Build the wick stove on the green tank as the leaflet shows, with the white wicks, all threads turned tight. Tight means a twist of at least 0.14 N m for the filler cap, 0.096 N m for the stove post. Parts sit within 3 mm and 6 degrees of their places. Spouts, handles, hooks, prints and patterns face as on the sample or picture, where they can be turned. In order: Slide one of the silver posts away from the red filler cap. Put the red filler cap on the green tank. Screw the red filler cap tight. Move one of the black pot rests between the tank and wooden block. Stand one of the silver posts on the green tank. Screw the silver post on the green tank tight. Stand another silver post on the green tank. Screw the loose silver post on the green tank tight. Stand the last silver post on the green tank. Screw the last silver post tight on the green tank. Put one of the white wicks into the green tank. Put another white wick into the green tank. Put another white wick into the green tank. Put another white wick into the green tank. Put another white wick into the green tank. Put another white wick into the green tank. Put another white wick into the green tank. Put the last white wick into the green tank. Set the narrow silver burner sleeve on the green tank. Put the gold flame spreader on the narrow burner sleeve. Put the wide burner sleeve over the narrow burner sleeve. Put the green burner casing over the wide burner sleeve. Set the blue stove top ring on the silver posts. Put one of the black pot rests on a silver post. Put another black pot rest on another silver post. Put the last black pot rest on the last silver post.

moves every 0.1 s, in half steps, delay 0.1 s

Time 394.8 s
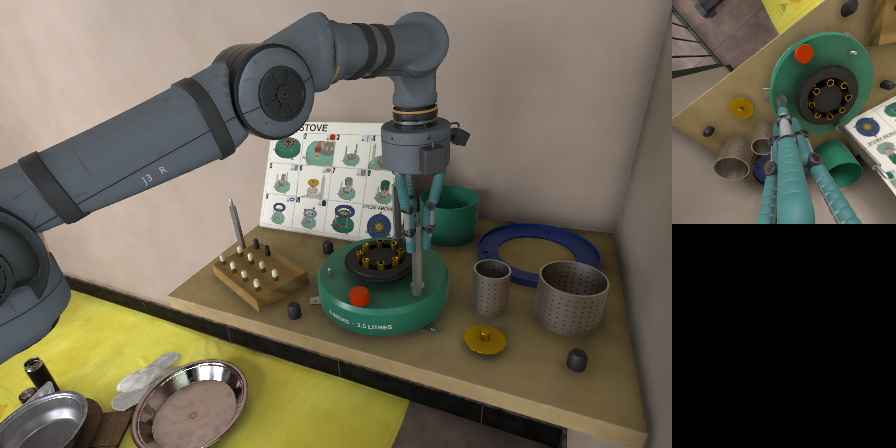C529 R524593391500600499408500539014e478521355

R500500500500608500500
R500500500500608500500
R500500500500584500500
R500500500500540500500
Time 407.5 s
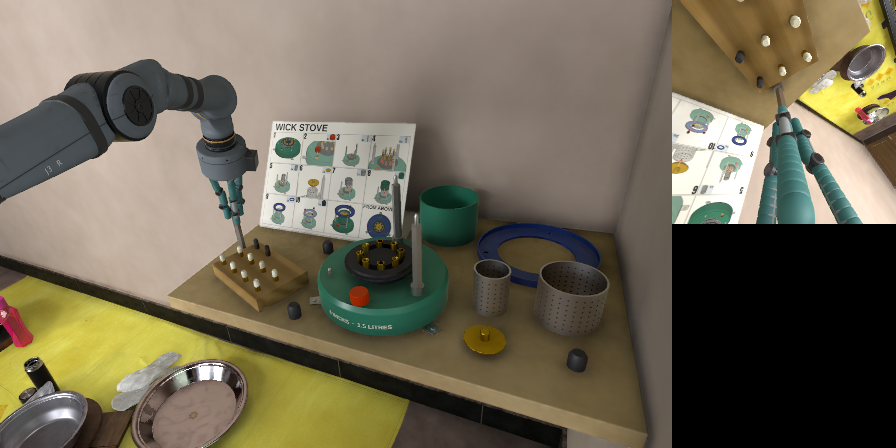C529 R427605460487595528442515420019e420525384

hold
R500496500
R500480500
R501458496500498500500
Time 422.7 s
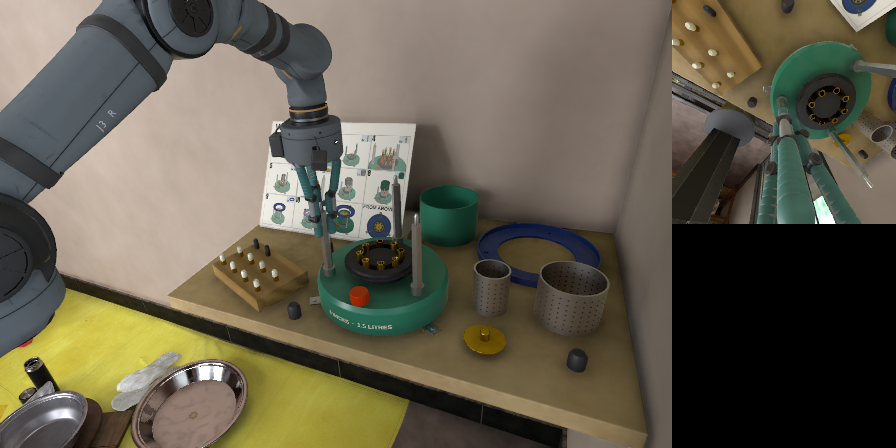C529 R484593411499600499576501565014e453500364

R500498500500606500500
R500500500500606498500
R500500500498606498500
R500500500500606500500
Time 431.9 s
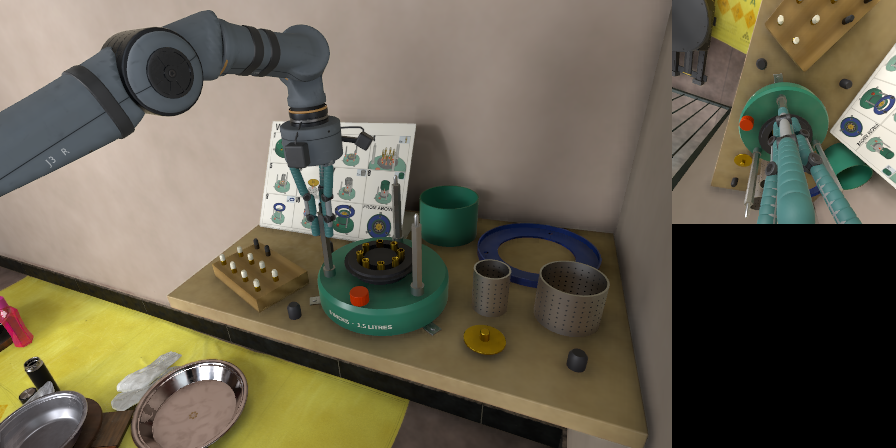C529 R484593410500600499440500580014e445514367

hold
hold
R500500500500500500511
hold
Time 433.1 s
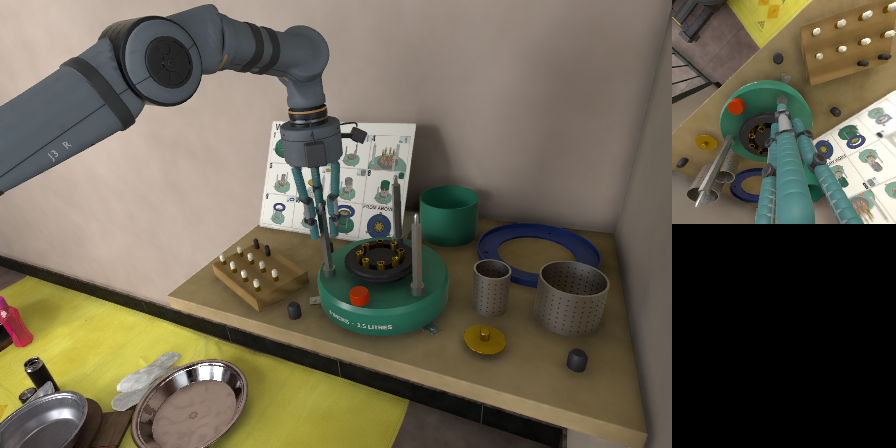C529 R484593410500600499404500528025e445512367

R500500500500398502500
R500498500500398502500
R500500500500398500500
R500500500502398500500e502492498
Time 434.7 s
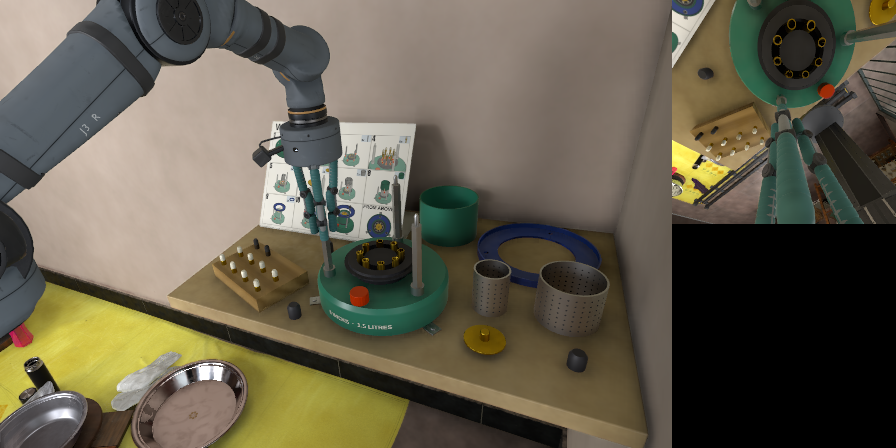C529 R484593411500600499593500463025e451501365

R500500500500420500482
R500500500500462500500
R500500500500490500500
hold
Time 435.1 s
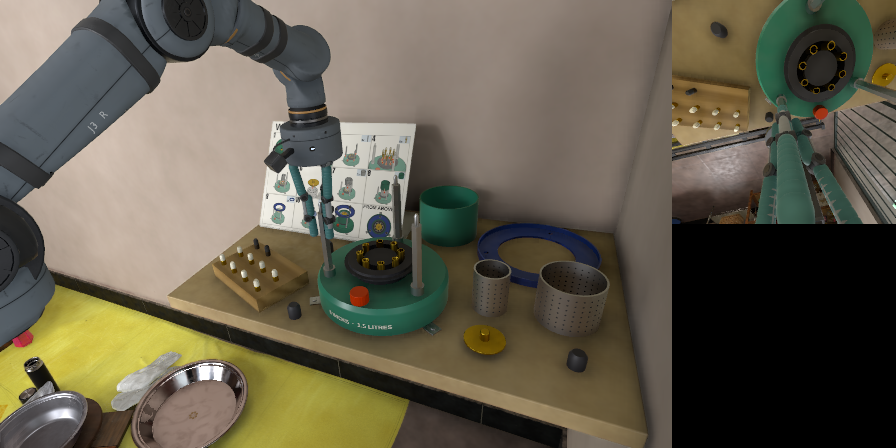C529 R484593410500600499600500508016e452501365

hold
hold
hold
hold
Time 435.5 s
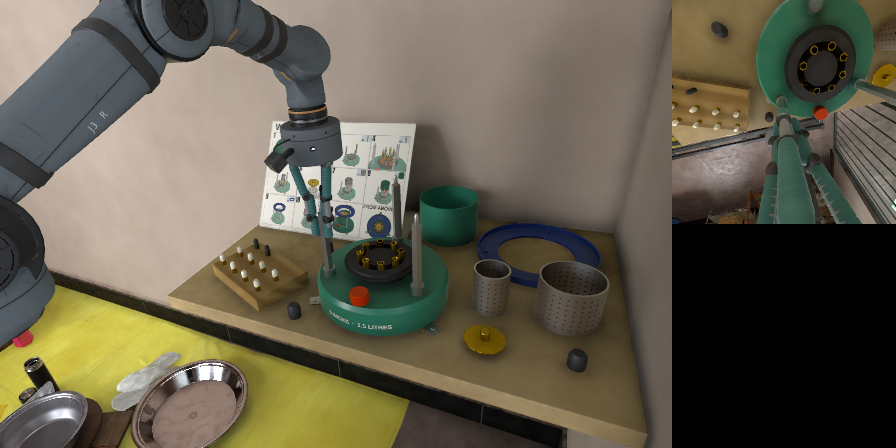C529 R484593410500600499600500508014e452501365

R500500500500522500500
R500500500500562500500
R500500500500590500500
R500500500500600500500
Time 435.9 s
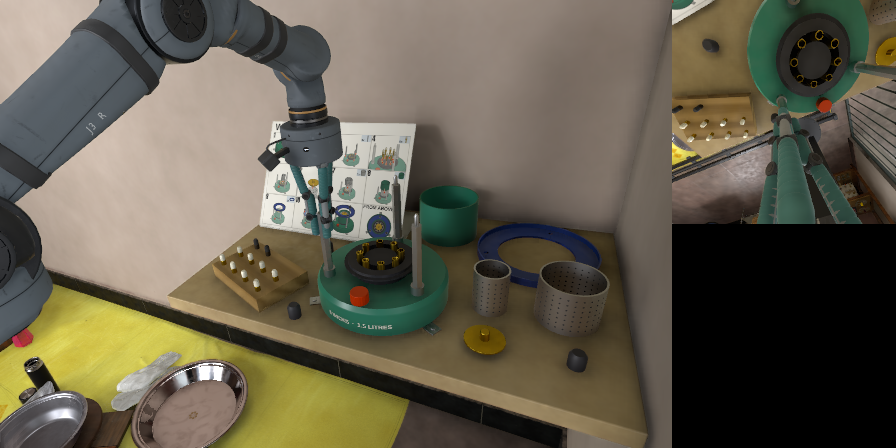C529 R484593410500600499598500479014e452501365

R500500500500600500500e486510502
R500500500500600500500
R500500500500600500500
R500500500500600500500
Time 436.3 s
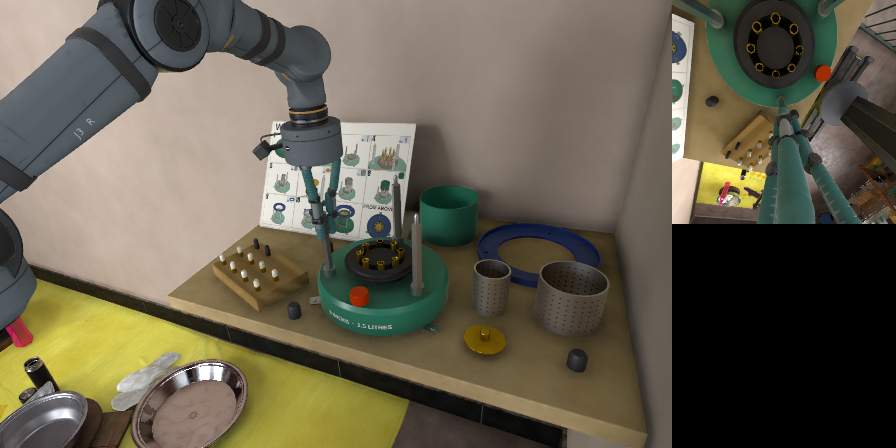C529 R484593410499600499557500418014e450503366

R500500500498600500500
R500500500498600500500
R500500500500600498500
R500500500498600498500
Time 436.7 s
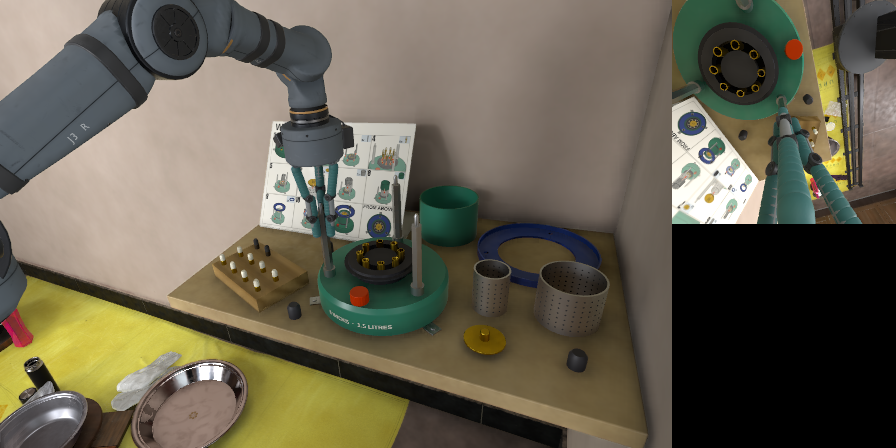C529 R484593410499600499487499401014e449505366

R500500500498600500500
R500500500500600500500
R500500500500600498500
R500500500500600500500
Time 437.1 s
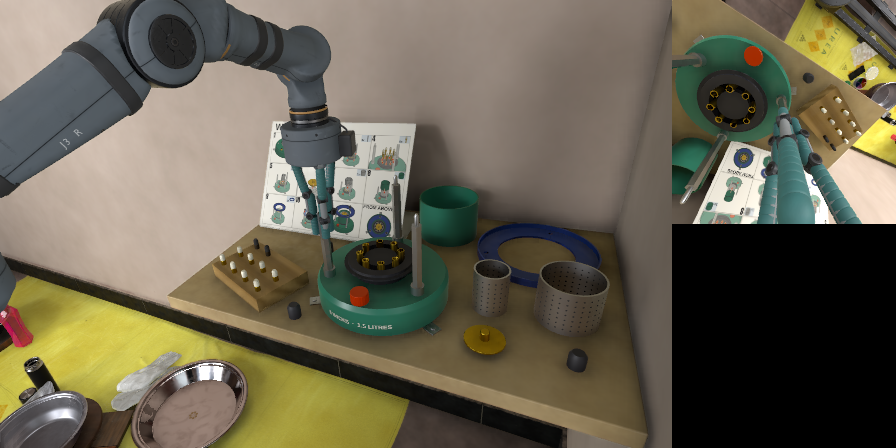C529 R484593410499600499423499436014e448507367

R500500500498600500500e494522503
R500500500498600500500
R500500500500578498500
R500500500500538498500
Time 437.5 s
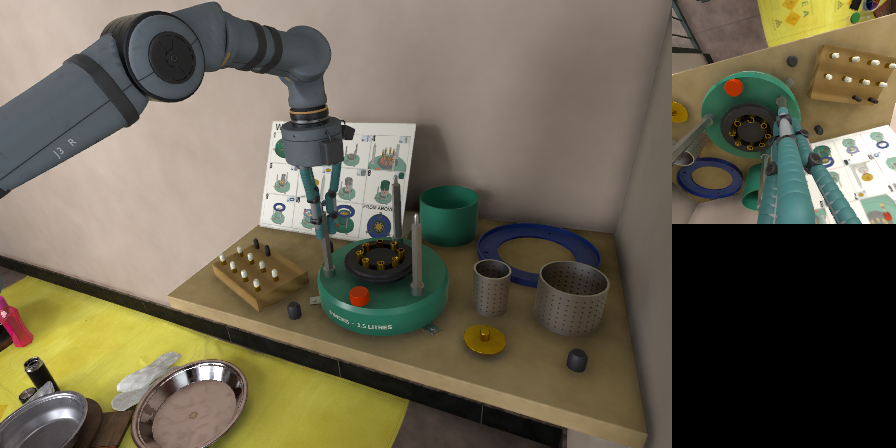C529 R484593410499600499400500508015e446511367

R500500500500512500500
hold
hold
hold
R500500500500502500515
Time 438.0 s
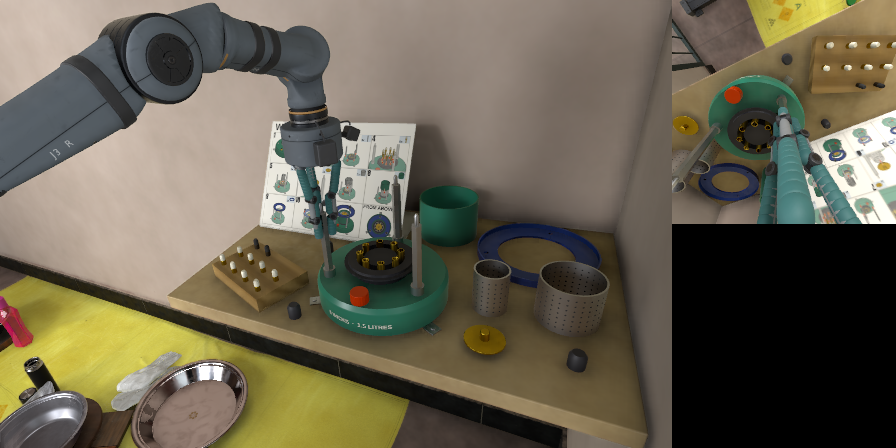C529 R484593410500600499401500512015e446511367

hold
hold
hold
hold
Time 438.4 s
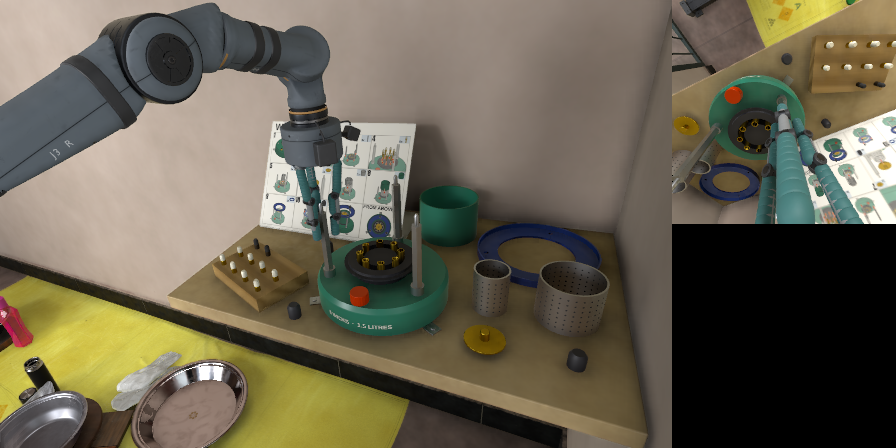C529 R484593410500600499401500513030e446511367

hold
R500490500
R500472500
R500454500
R500442500
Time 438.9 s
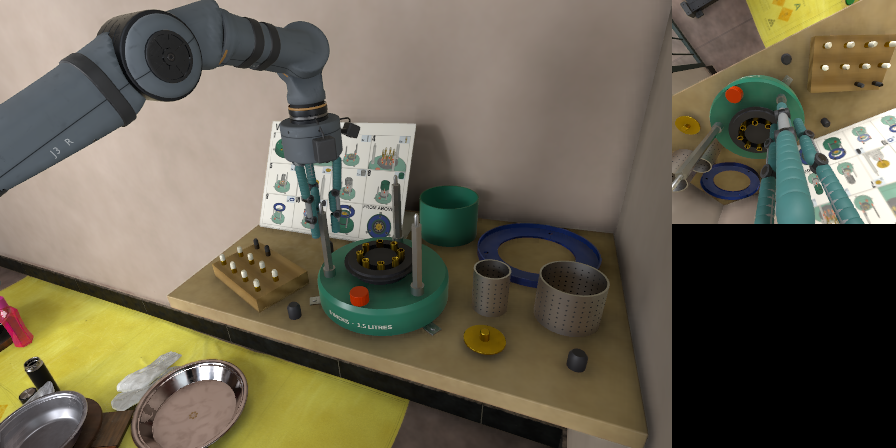C529 R484591410500600499401500513030e446510367

R497440504500500500494
R495442509502498498500
R490458517503494496500
R483482524505492495500
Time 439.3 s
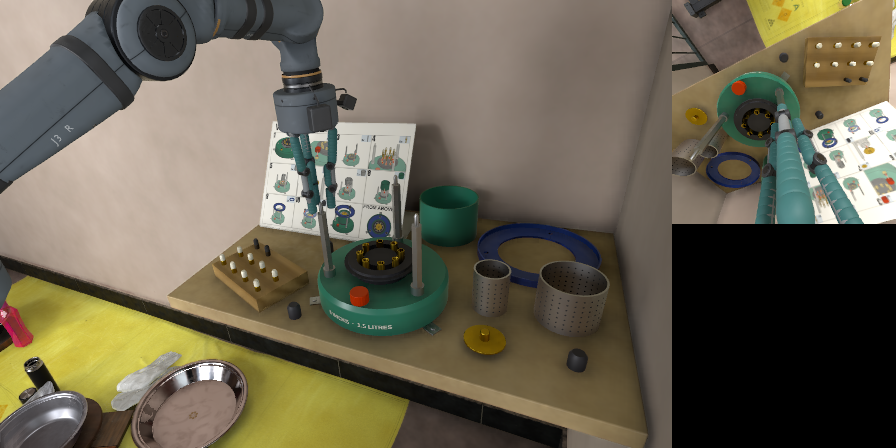C529 R483578412501600500401500512024e445504366

R471516532505492495500
R461548537503490496500
R451572536500488498500
R448584527498488500500
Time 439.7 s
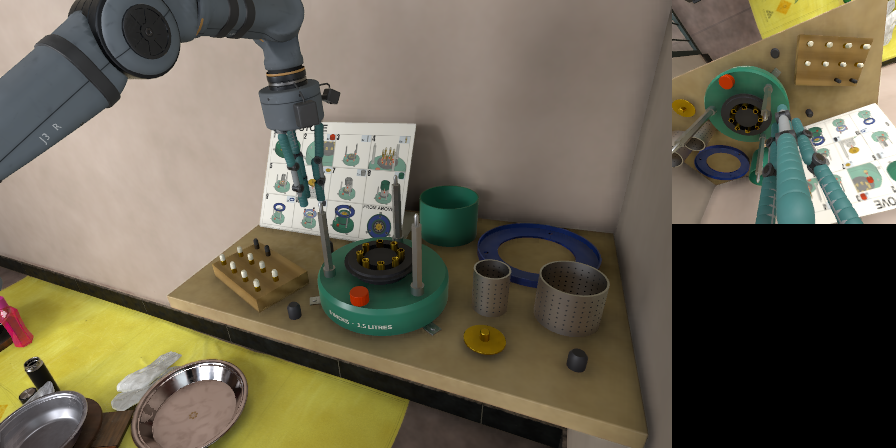C529 R477580418504600503400504506024e440505368

R443588516497490504500
R443588506495492503500
R442586498495494503500
R443582492497494504500e463538505
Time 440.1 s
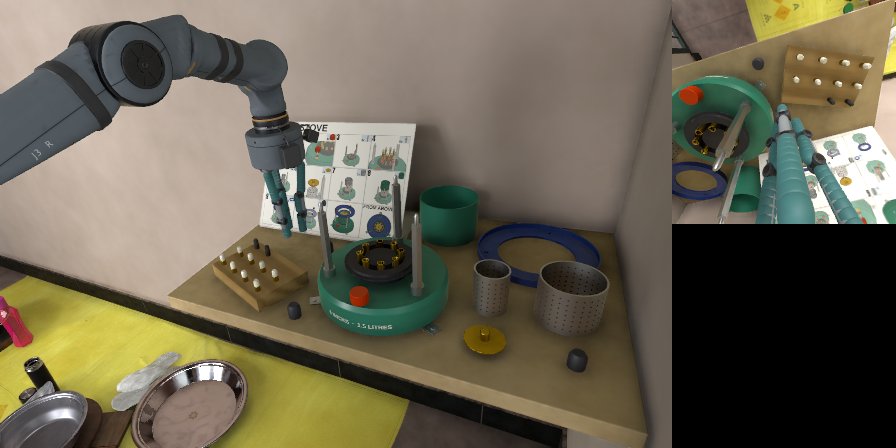C529 R466599422502600500400502498024e433513373

R451568489
R463548489500498502500
R477528491
R492512497
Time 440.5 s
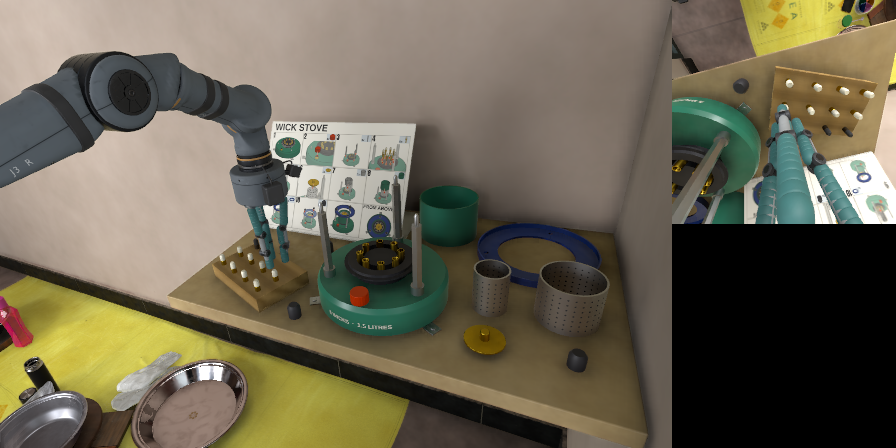C529 R454615420500600499400500495024e426520373

hold
hold
hold
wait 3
R500512498500498498500
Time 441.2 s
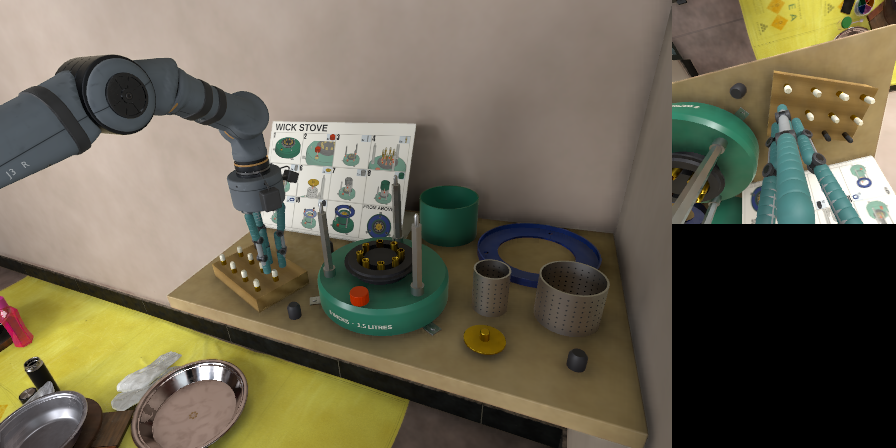C529 R454615420499600499400499495024e426520373

R500524498
R500528498
R502522500
R502514500
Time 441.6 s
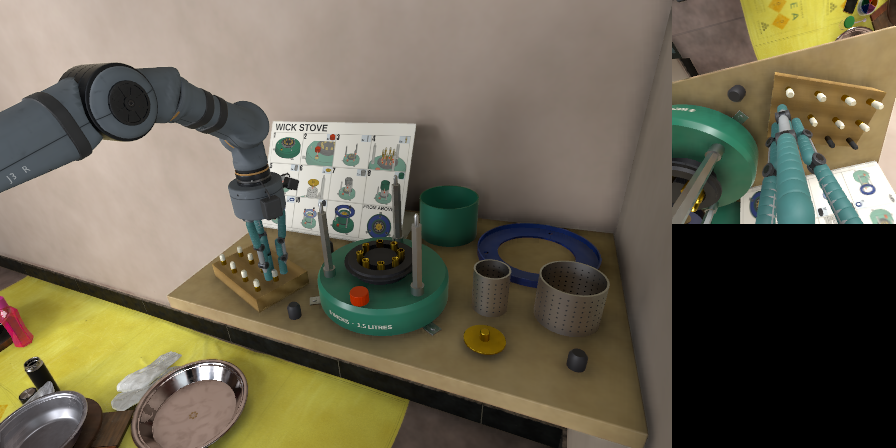C529 R454620419500600499400500494024e426522374

hold
hold
R498498500500500500476
R500500500
R500500500
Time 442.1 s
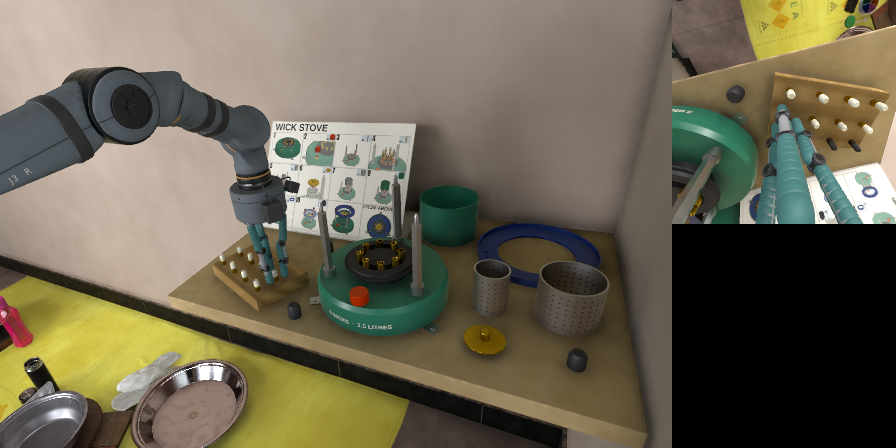C529 R454621419500600499400500494024e426523374

hold
hold
hold
hold
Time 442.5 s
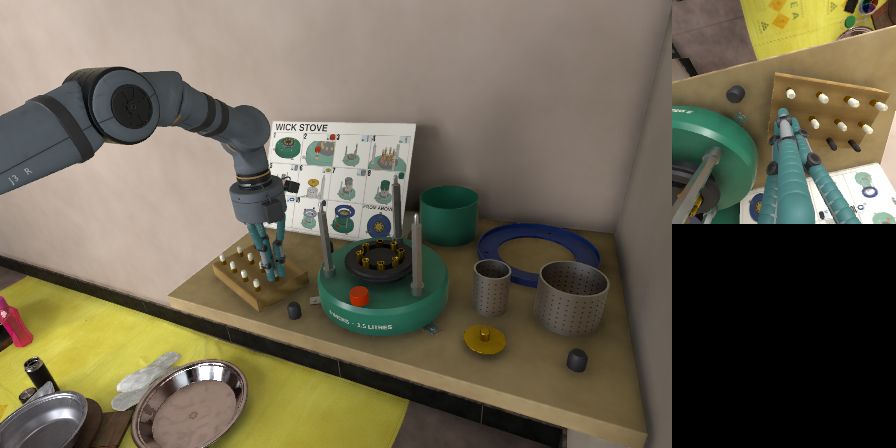C529 R454621419500600499400500494011e426523374

hold
R500496500
R500480500
R500464500
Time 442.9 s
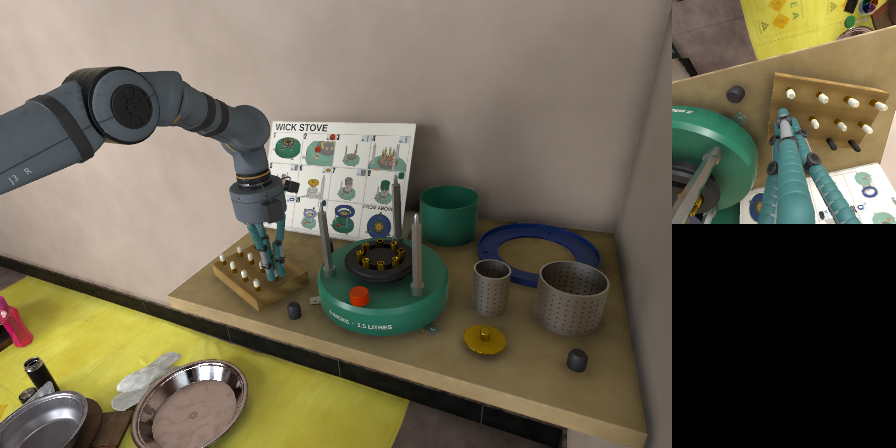C529 R454621419500600499400500494010e426523374

R500458498
R505460493
R516464472500502500500
R531468452500504502500
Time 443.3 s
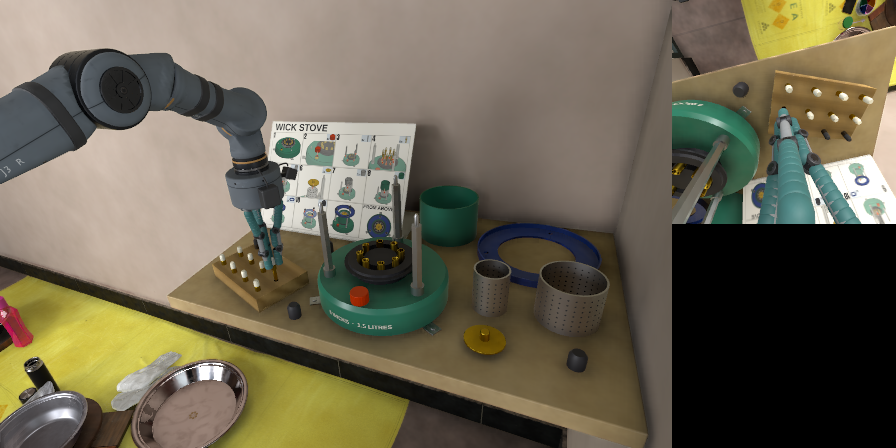C529 R455612418501600499400500494010e425515371

R549466434498506502500
R565464426498508502500
R576466432498508502500
R583466443498508502500
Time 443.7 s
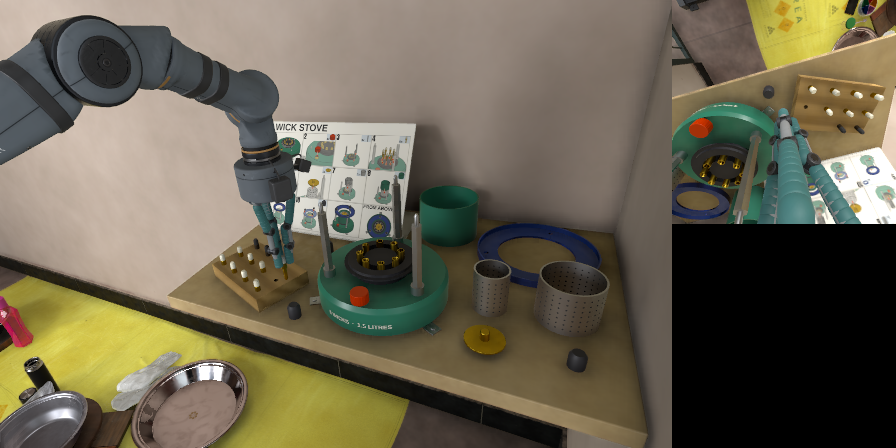C529 R466604404500600500400500499010e432507362

R594468460498510500500
R602470480500510498500
R603476500500508498500
R605482514500508498500
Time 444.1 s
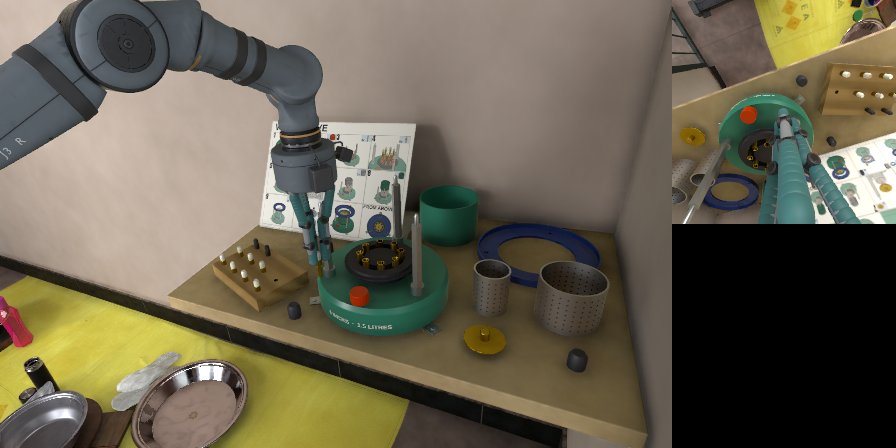C529 R486597397500600499400500506010e447507360

R597492525500508498500
R585498526502506498500
R560502520
R537502513
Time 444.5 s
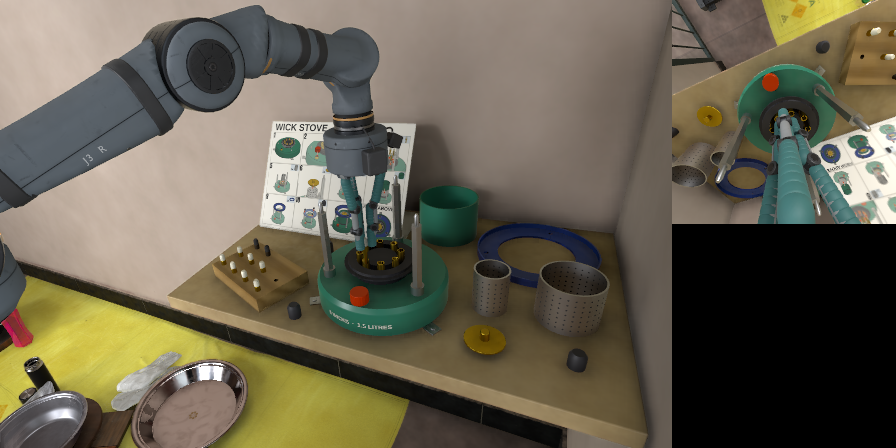C529 R504596401500600498401500510010e461515362

R515502508502502498500
hold
hold
hold
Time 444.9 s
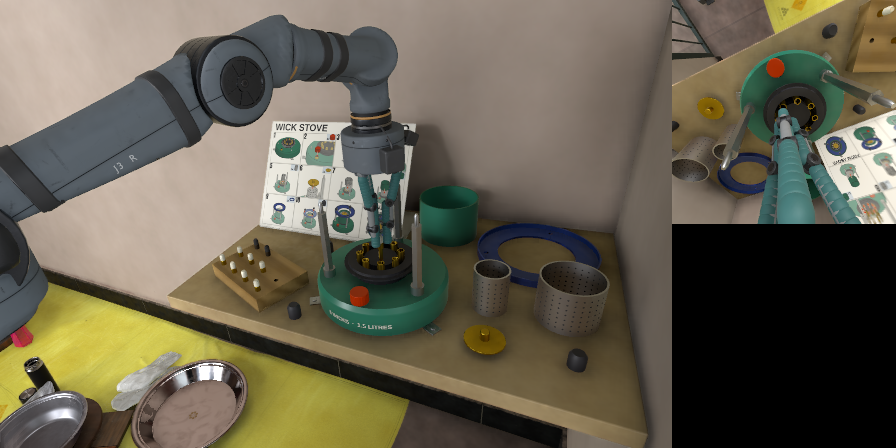C529 R509596402501600499401501512010e466518362

hold
hold
hold
R500502500498500502500
R500506500
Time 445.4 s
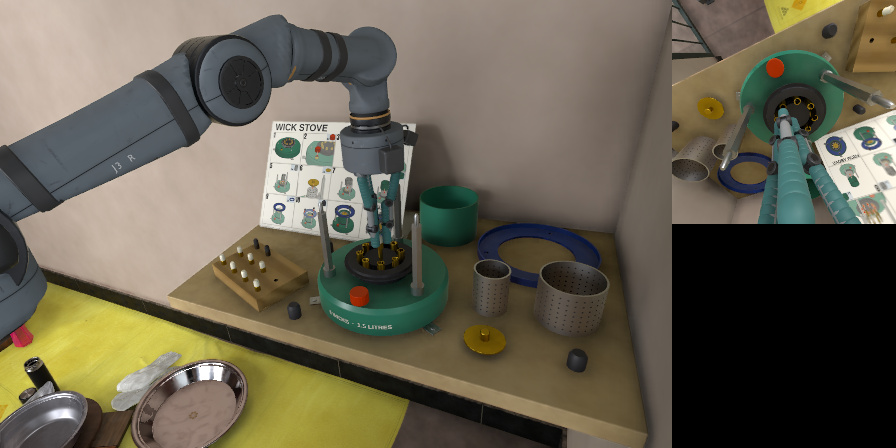C529 R509596402501600499401501512010e465518362

R500514500498500502500
R500518500
R500524500
R500530500
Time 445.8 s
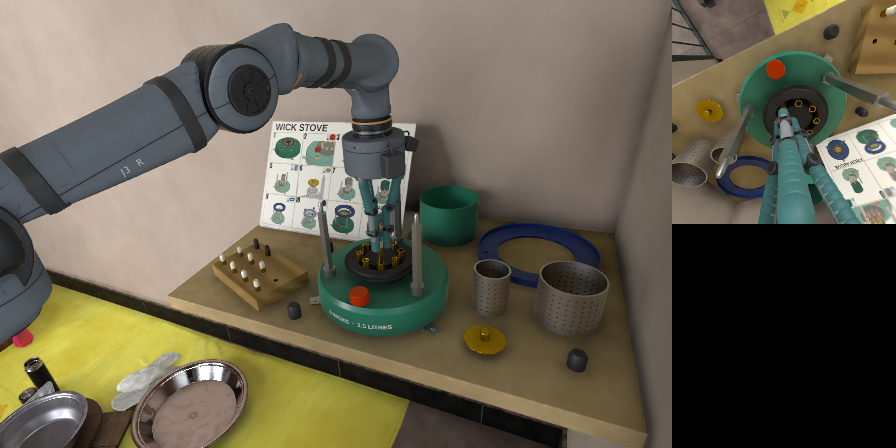C529 R509599402500600498401500512010e467520363

R500534500
R500532500
R500522500
hold
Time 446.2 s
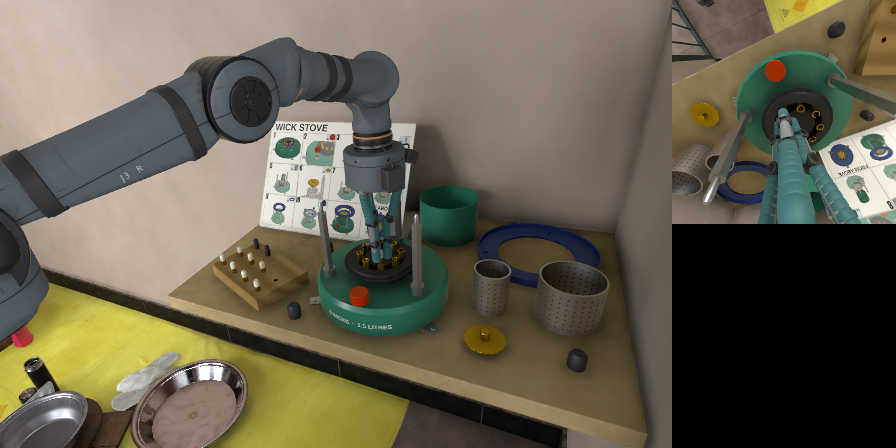C529 R509604402500600498401500512010e467523363

hold
R500508500500500502510
R500508500500500500508
R502506500500500500500
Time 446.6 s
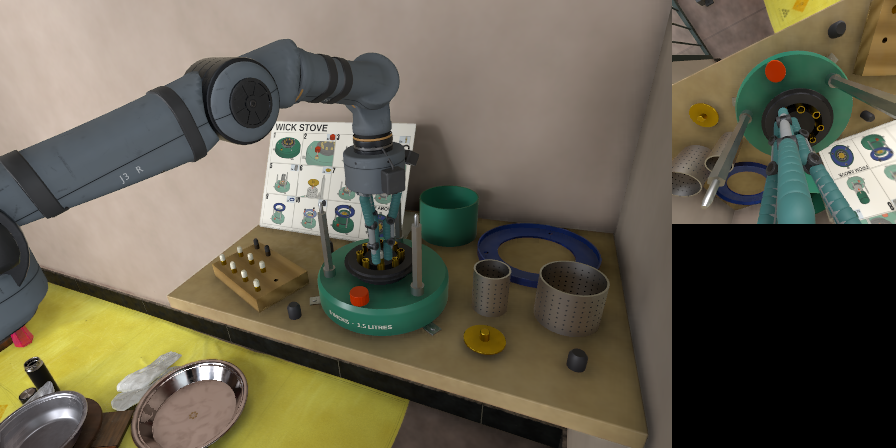C529 R509605402500600498401500512015e467524363

hold
R500488500
R500470500
R498458498500498500510
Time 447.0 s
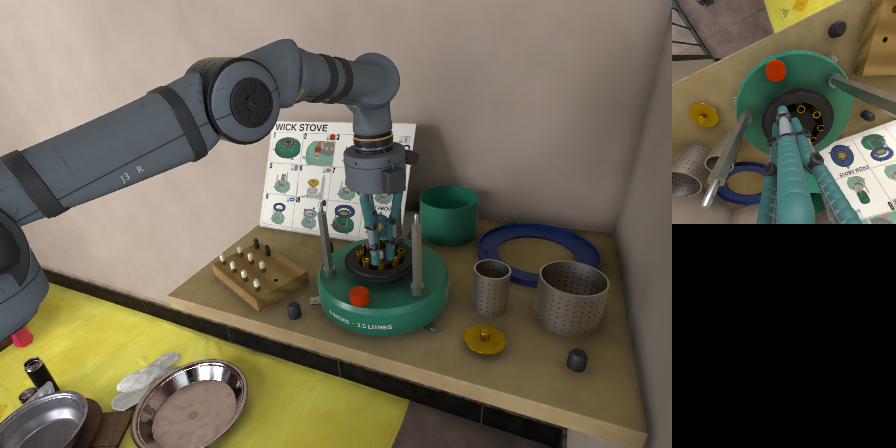C529 R509604402500600498401500512018e467524363

R493460495498496500500
R482468485498490500500
R463472477496478499500
R448472469494470497500e439446492
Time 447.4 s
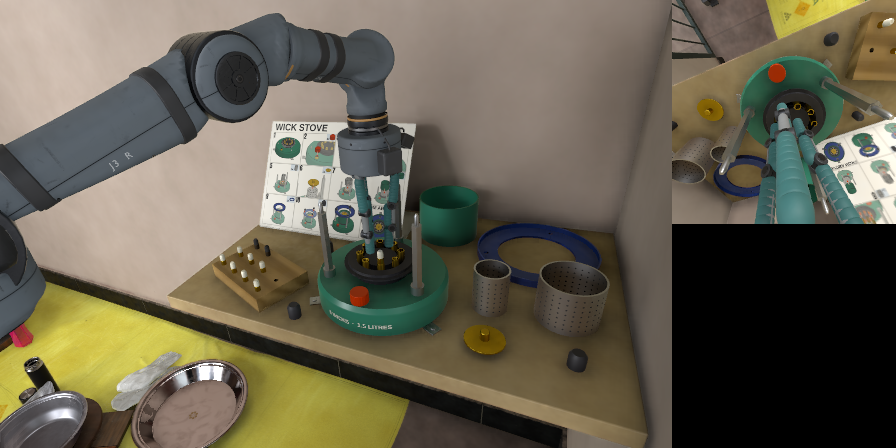C529 R506596400500600497400500506028e464517362

R438476469492464497500e432450493
R437482473492462499500e435458491
R438486479492462499500e440458494
R439490488490462499500e443468500
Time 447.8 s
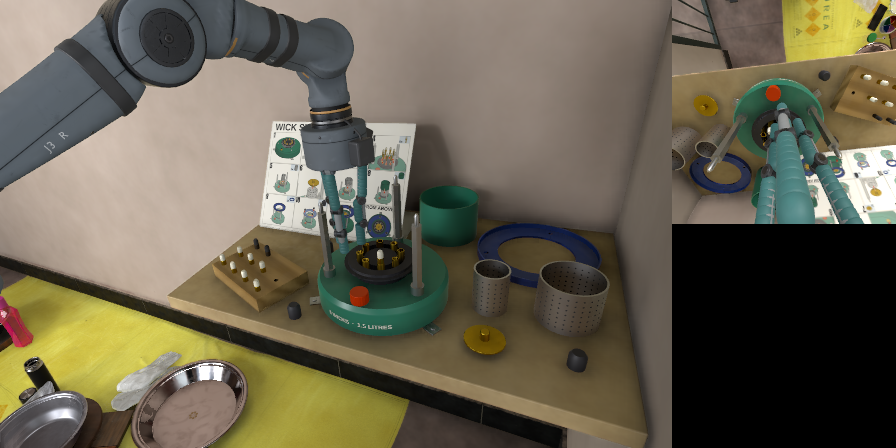C529 R494591394503600494402502479028e451506360

R438496496490462499500e445474503
R439500504492462499500e449480505
R438504510492462501500
R441508518492462501500
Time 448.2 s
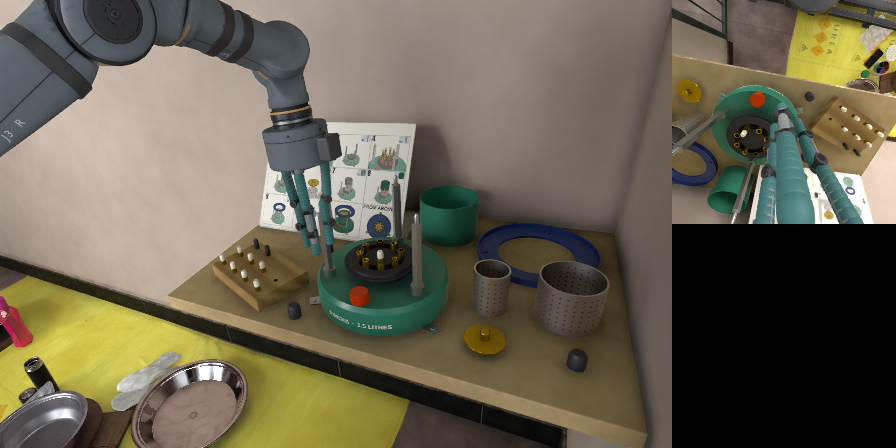C529 R480590394507599490412501452029e439499360

R442514526492462499500
R442520537494462499500
R441526544494462501500
R444532553492462501500
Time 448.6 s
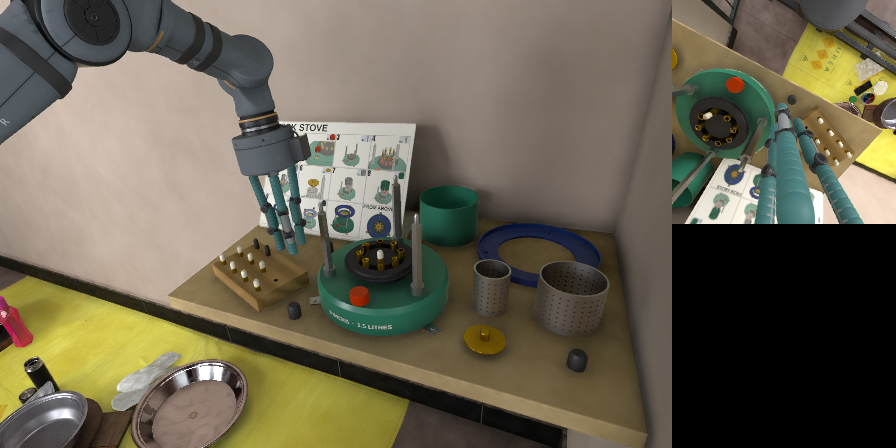C529 R466594402510599487432497427029e428500366

R447536561494464499500
R448542568494464499500
R448546570494462501500
R452550568494462501500
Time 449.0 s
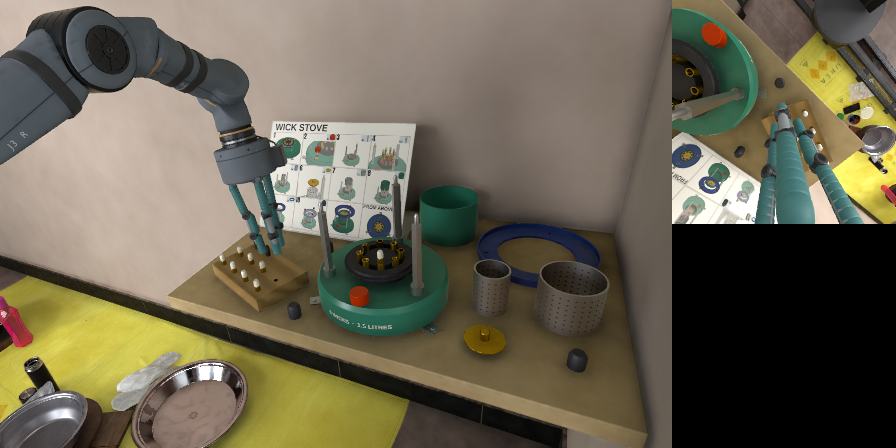C529 R456602414514598484452493413028e423507374

R455554564494464501500
R462546553494470501500
R472534539496478501500
R485520520500486502500
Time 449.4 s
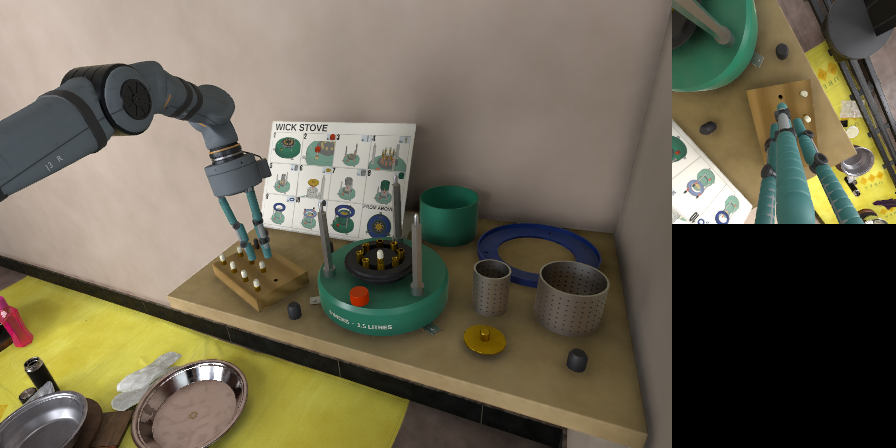C529 R447612427518597482474487404028e420523384

R495508507
hold
R502500502
hold
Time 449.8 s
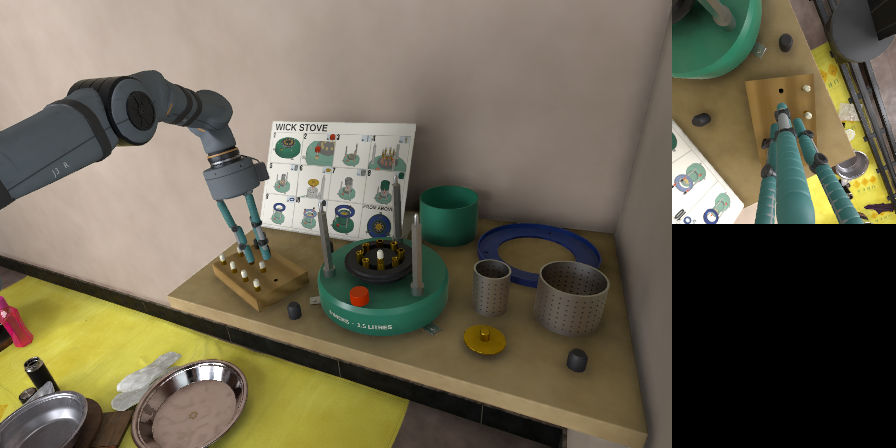C529 R446614428518597483479487403029e419527385

hold
hold
hold
R500514500500500498500
R502526498
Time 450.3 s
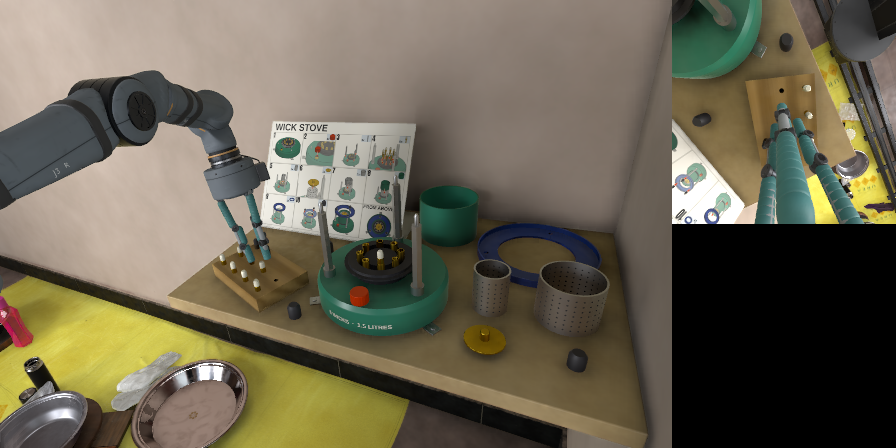C529 R446615428518597483479487403028e419528385

R502530498500500498500
R504526499
R502516498
hold
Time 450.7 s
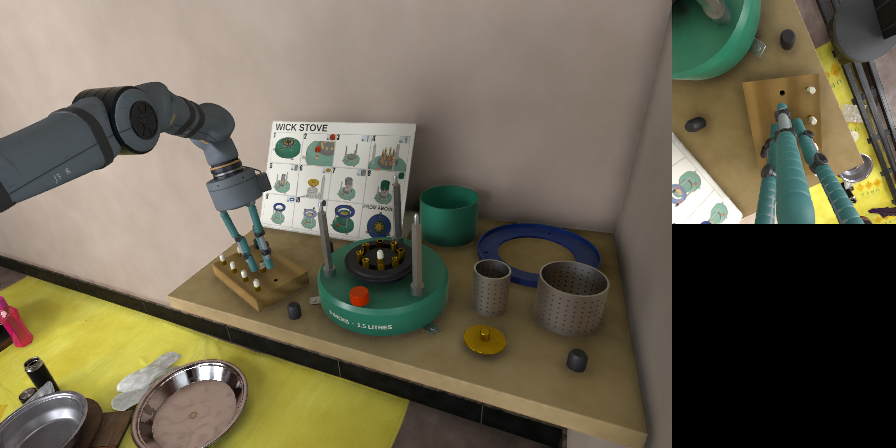C529 R447620428519597483478488403028e419530386

hold
R498500502500500500479
hold
R500500500
hold
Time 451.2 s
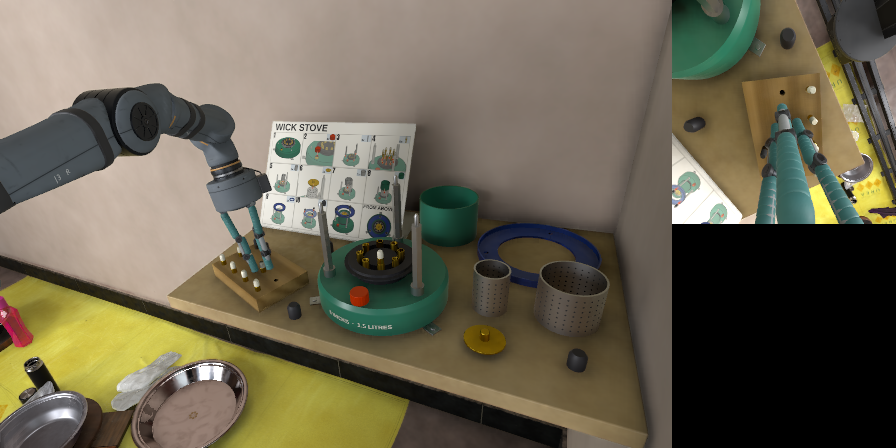C529 R447620428519597483478488403019e419531386

hold
hold
hold
hold
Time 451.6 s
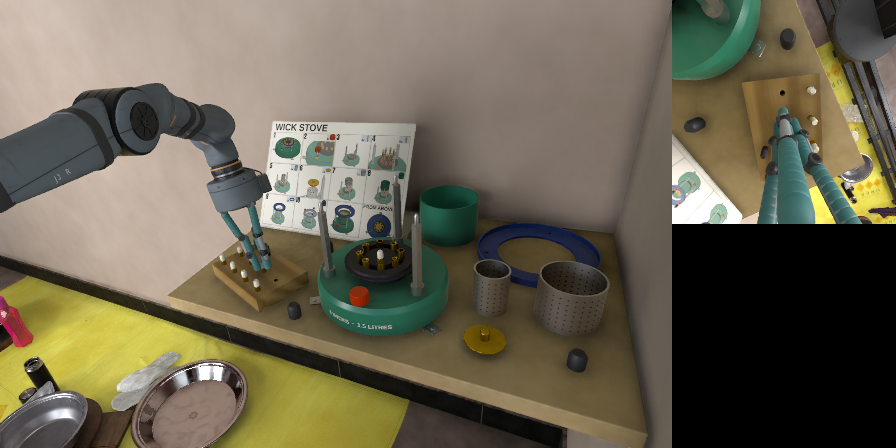C529 R447620428519597483478488403014e419531386

R500496500
R500480500
R500464500
R502456500
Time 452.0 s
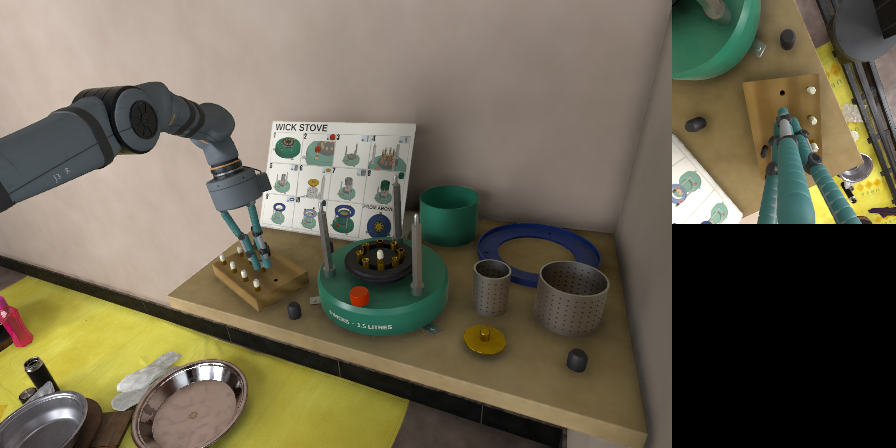C529 R447619428519597483478488403013e419529386

R510458501502498500500
R532456502504494499500
R556452506506488497500
R578450507509484495500
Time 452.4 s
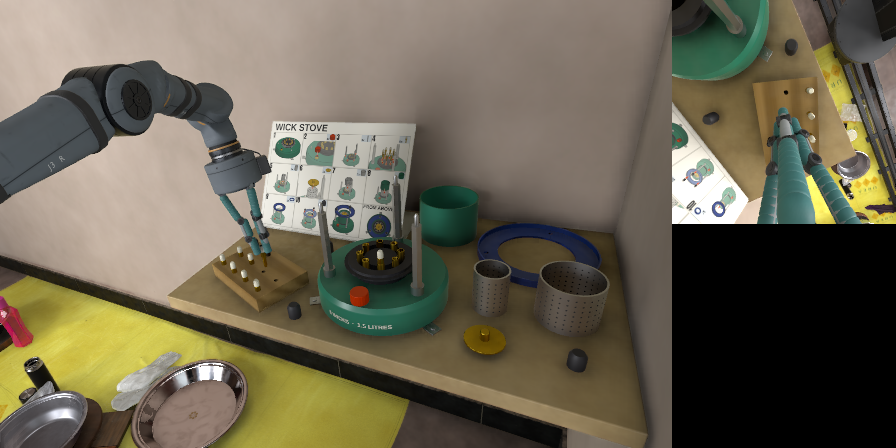C529 R450609428519597486481490402013e420522384

R592450505509482495500
R601450502509480495500
R602454496507480495500
R600458490503480496500
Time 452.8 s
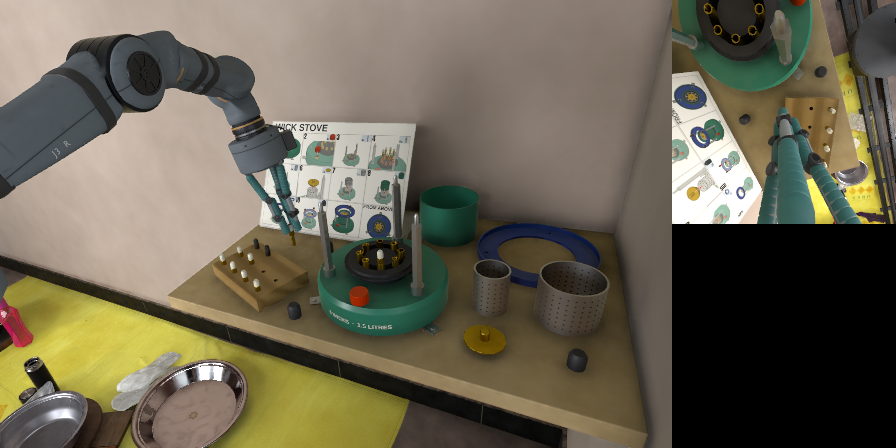C529 R468598429524597495494496400013e429514380

R599462481498480498500
R601470471496480499500
R600480461494480501500
R594494450492480501500
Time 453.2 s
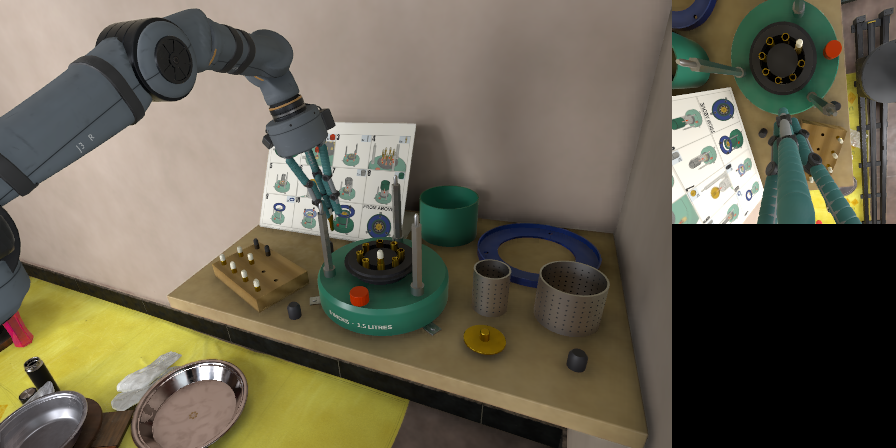C529 R490590425526597498509496400013e443512375

R589506442490482503500
R581516436492482503500
R573526437494484501500e542502473
R553524451496488499500
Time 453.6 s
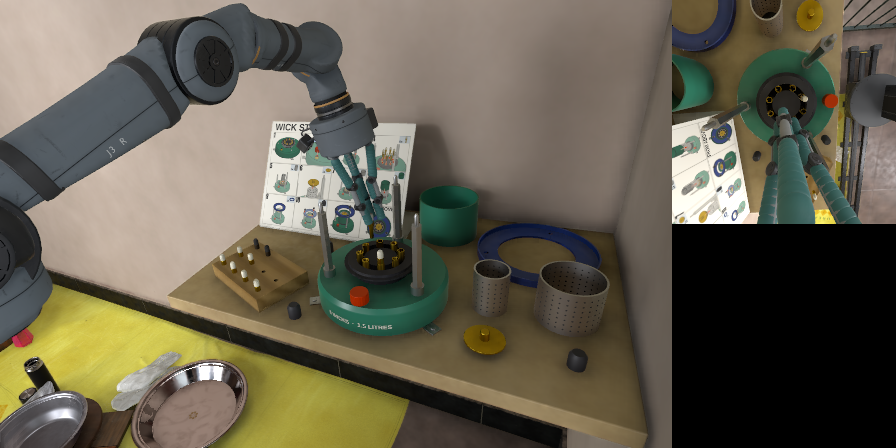C529 R509591413524597495523490403013e457513369

R533518468498492500500
R516510486498496500500
R507504495
hold
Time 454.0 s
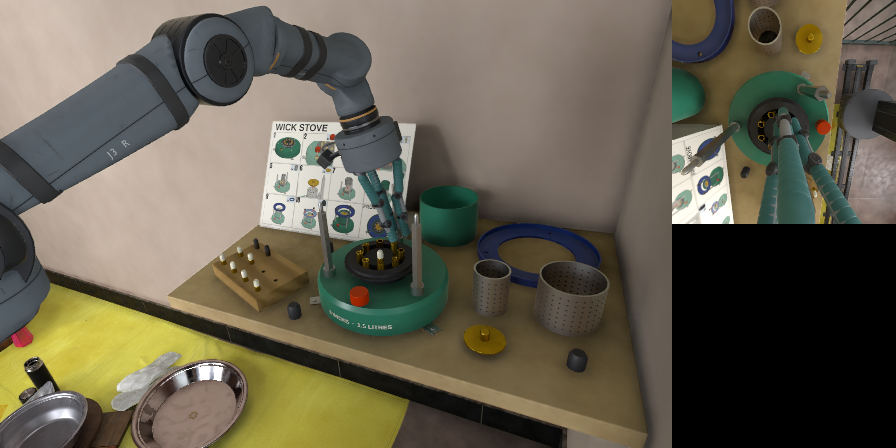C529 R517595405524597495529488405013e461513365

hold
hold
hold
hold
